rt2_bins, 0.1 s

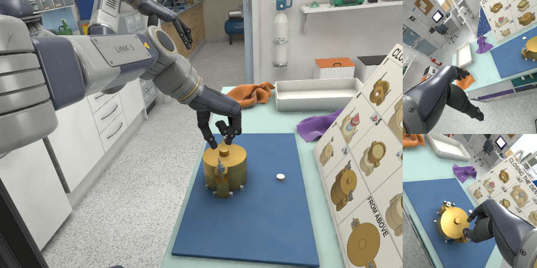R 500 -172 124, 0 -1 -100, 100 9 0, 8, tips 15 31 125, 15 63 125, 7 44 74, -10 40 66, -21 39 59. L 459 181 262, 0 0 -100, -98 17 0, 96, tips 15 12 123, 21 -106 124, 4 -106 125, -13 -107 122, -28 -104 102. Base. Camera 365 -688 433, 16 87 -47, 97 -24 -11

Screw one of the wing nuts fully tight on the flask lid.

0 129 131 128 129 128 153 235 128 128 128 128 128 128 128 128 128 128 128 128 128 128 128 128 128 128 128 128 128 0 128 128 128 128 128 128 128 128 128 128 128 128 128 128 128 128 128 128
